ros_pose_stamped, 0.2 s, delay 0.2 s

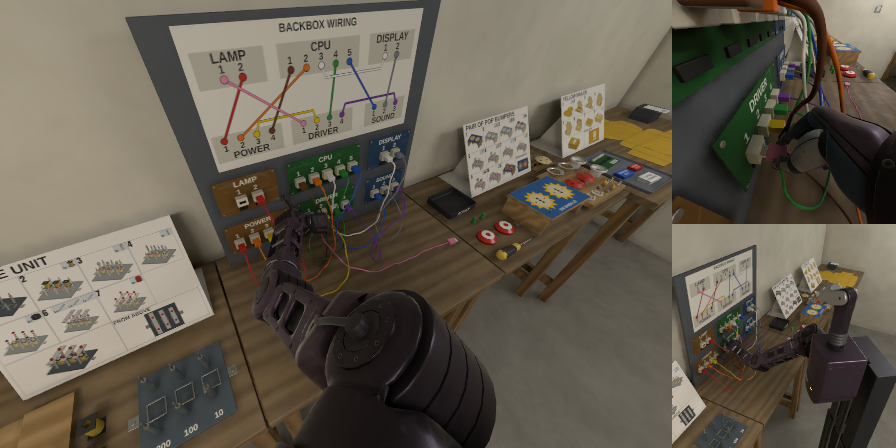R 431 -642 969, 48 -43 -77, -72 -69 -5, 5, tips 8 28 106, 15 54 108, 5 38 53, -8 37 47, -19 35 43. Base. Head -65 43. Camera 85 -78 1578, 31 -66 -68, -90 -43 0
pose: {position: {x: 0.4308, y: -0.6416, z: 0.9695}, orientation: {x: 0.862, y: -0.375, z: 0.324, w: 0.111}}
gripper: {position: 0.0054}
thumb: {thumb_x: 0.0078, thumb_y: 0.0279, thumb_z: 0.1055}
index: {index_x: 0.0148, index_y: 0.0538, index_z: 0.1077}
middle: {middle_x: 0.0054, middle_y: 0.0380, middle_z: 0.0529}
ring: {ring_x: -0.0082, ring_y: 0.0367, ring_z: 0.0467}
little: {little_x: -0.0187, little_y: 0.0353, little_z: 0.0427}
base: {forward: 0.0000, left: 0.0000, turn_left: 0.000}
head: {pan: -1.131, tilt: 0.752}

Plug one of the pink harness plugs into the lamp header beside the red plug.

pose: {position: {x: 0.4267, y: -0.6408, z: 0.9686}, orientation: {x: 0.880, y: -0.330, z: 0.323, w: 0.107}}
gripper: {position: 0.0000}
thumb: {thumb_x: 0.0129, thumb_y: 0.0445, thumb_z: 0.1007}
index: {index_x: 0.0155, index_y: 0.0347, index_z: 0.1016}
middle: {middle_x: 0.0053, middle_y: 0.0381, middle_z: 0.0529}
ring: {ring_x: -0.0083, ring_y: 0.0368, ring_z: 0.0464}
little: {little_x: -0.0185, little_y: 0.0354, little_z: 0.0427}
base: {forward: -0.0001, left: -0.0001, turn_left: 0.000}
